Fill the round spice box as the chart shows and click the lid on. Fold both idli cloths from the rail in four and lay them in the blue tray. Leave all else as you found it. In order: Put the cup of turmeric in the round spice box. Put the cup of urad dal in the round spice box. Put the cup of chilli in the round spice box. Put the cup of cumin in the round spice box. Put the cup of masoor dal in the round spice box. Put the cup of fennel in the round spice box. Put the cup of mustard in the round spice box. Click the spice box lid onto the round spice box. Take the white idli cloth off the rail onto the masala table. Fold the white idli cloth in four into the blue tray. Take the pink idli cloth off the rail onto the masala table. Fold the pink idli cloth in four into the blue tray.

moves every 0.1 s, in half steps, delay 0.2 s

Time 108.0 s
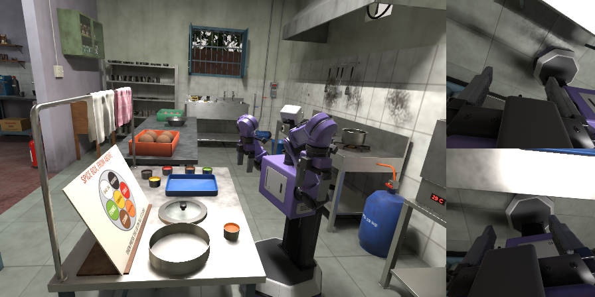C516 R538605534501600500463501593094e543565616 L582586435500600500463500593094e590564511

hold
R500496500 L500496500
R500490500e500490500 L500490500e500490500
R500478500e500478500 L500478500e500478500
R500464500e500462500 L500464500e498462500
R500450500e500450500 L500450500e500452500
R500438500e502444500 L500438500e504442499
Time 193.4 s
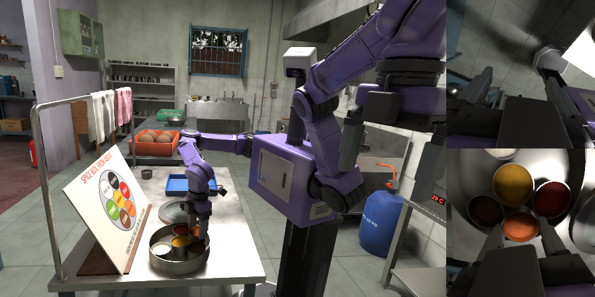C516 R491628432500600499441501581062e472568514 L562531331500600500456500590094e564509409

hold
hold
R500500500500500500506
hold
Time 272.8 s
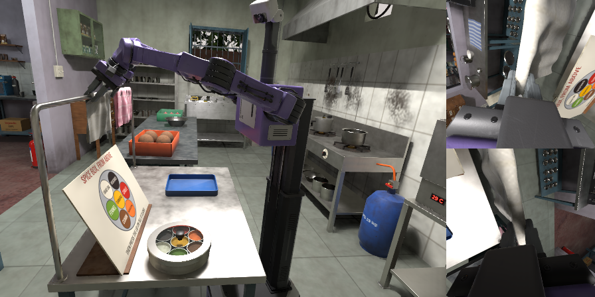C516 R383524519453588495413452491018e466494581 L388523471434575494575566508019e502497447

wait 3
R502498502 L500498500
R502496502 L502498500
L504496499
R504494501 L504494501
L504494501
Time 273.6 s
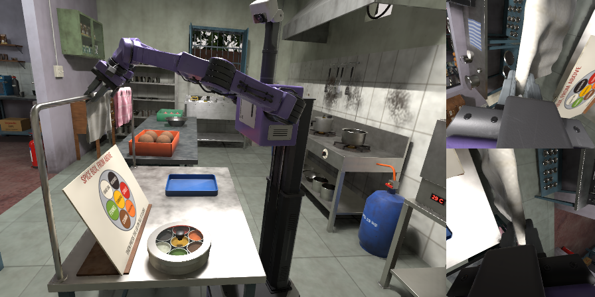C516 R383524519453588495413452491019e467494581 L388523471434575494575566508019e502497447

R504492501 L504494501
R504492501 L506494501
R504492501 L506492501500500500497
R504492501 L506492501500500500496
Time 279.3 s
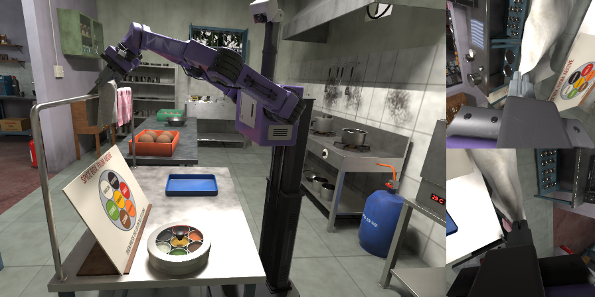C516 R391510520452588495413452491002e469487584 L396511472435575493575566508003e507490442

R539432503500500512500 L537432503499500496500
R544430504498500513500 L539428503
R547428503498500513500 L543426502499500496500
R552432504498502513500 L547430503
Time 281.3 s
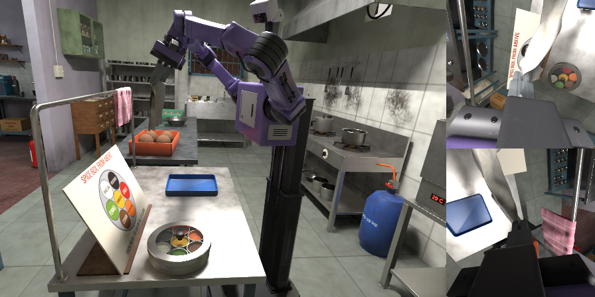C516 R441510516456590496411455492002e480473600 L446510468455589495589545508003e533484419

R529622480501500484500e468538484 L531622480501500484500e510550468
R523620483501500485500e468540484 L523620481501500485500e507546474
R518616486500500488500e468542484 L519618484502500487500e504546477
R516614487500498490500e470544483 L518614486502500487500e501544482
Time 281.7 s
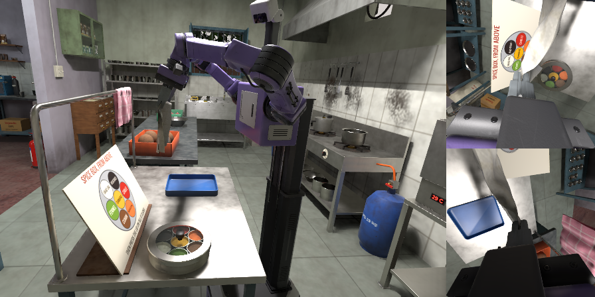C516 R447529512463593497407463491002e475478598 L452529464463593496592537509003e535492413

R514614489500500490500e470546483 L516614487500500490500e499544484
R514612489500498490500e472546479 L514612489500500490500e497542486
R512610490500500490500e474548479 L512610490500500490500e496542489
R510604490500500490500e476548480 L510604490500500492500
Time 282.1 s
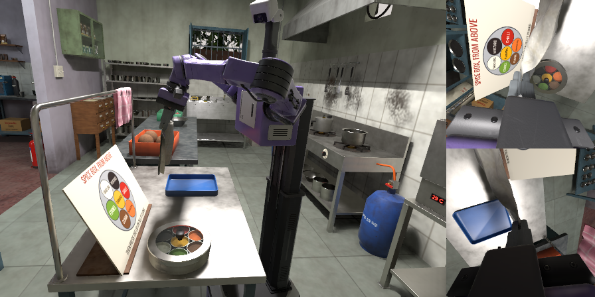C516 R450545510468595497406468491002e471484595 L454545462469595497595531509003e536499410

R511598492500500492500e478548480 L511598492502500491500
R509590494500500492500e481544483 L509590492500500492500
R507584495e481546485 L509584494500500492500
R505576495499500494500e485540487 L505576495501500494500
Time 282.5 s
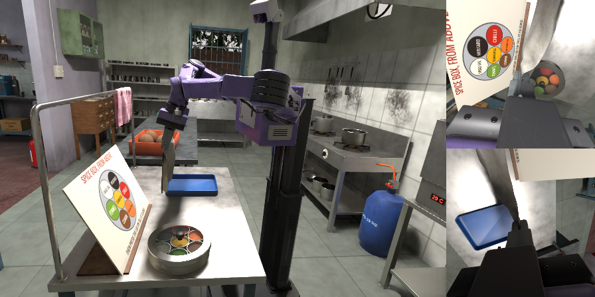C516 R451564508474597498404474491002e467492591 L456564460474597497596526509003e535505408

R504568497499500494500e488536488 L506570497501500496500
R504560497499500494500e490532490 L504560497501500496500
R504554499e490530492 L504552497501500496500
R504546499501500496500 L502544498
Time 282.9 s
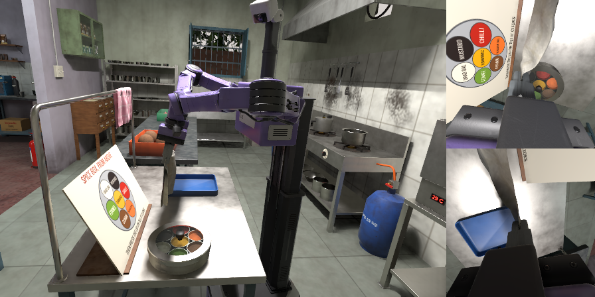C516 R452576507477597498403477491002e464498589 L457575459478598497597522510003e533510408

R502536500 L502536500
R502524500 L502524500500500498500
R500512500
R500504500
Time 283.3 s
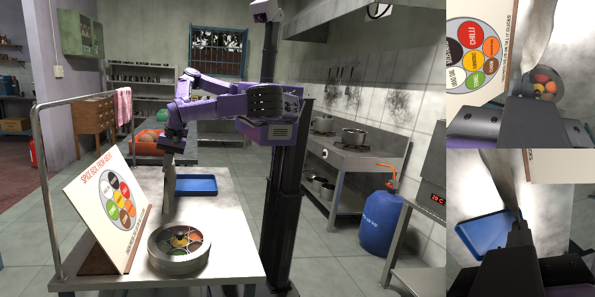C516 R453584507480598498403480491002e463502587 L458584459480598498597520510003e532513408

hold
hold
hold
hold
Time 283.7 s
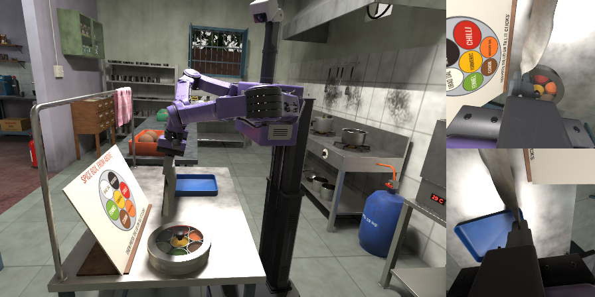C516 R453586507480598498402480491002e463503587 L458586459481598498598519510003e532513408

hold
hold
hold
hold
hold
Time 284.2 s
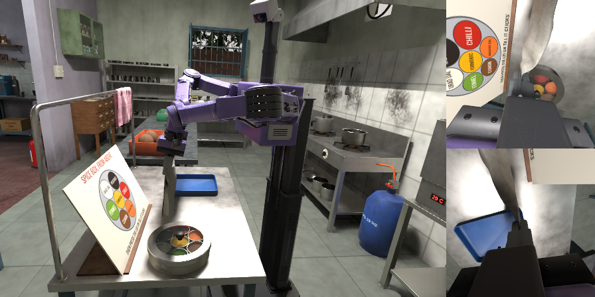C516 R453586507480598498402480491002e463503587 L458586459481598498598519510003e532513408

R500508500 L500508502
R500518500 L500518502
R500532502498498502500 L500532502500500502500
R502542502 L500542502
R504550501e495528493 L502552502501500504500
R508556500499498504500e494534491 L507558503501500506500
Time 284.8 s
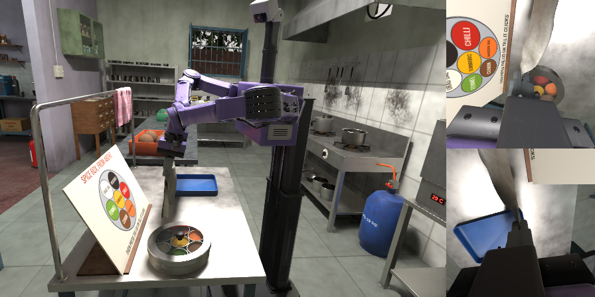C516 R453588507480598499402480491002e462504586 L458588459481598498598520510003e531514408

R516558501499500504500 L515560503500500508500
R527556503499500506500 L527558503500500508500
R540552505500500508500 L540554505500500508500
R550550507500500508500 L550550505500500508500
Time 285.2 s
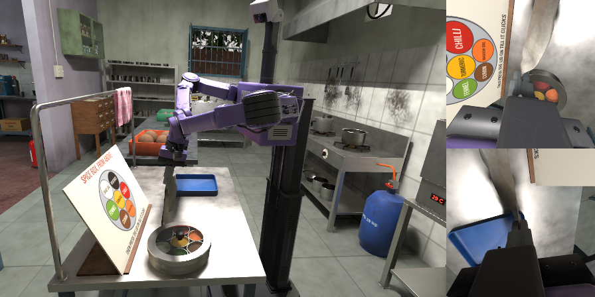C516 R454597507478598498403478490002e461509585 L459597459478598498597522510003e531517408

R554548506498500509500e500516478 L554548506500500508500e531528482
R554548506498500509500e500518478 L554546506500500508500
R552548504498500509500e501520473 L552548506500500508500
R552548504500500510500e502522467 L550548507500500510500
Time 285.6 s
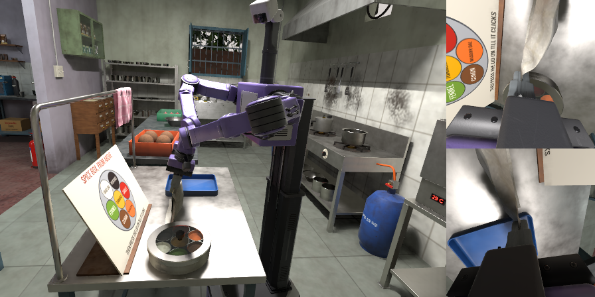C516 R460605508474597497404474490002e461511582 L465605460473596497596527509003e535521406

R550548505500500510500 L550548505500500510500
R550546505500500510500 L550546505500500510500
R552546504498500509500 L552548504500500508500
R552546504498500509500 L552546506500500510500
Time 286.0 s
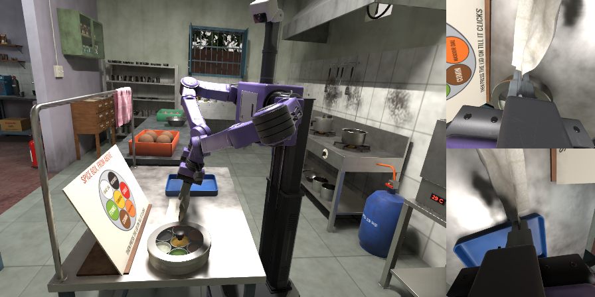C516 R468612509469595497405469491002e462514577 L473613461469595497594532510003e539525404

R552546504498498509500 L552546504498500511500
R550548505500498510500e510534457 L552546506498500511500
R550546505500500510500e514538457 L550548505500500510500e516518497
R550548507500500510500e516542456 L550548505500500510500e526530497
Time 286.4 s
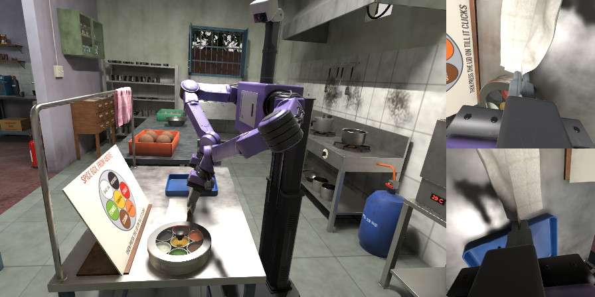C516 R476620510464593496407464491002e463518570 L481620461464593497593536509003e544529403

R550544505498500511500 L550546505500500510500e528530497
R550544505498500511500 L550544505500500508500e528534499
R548540505498500509500 L548540505500500508500e524528499
R545536504500500508500 L545536504500500508500
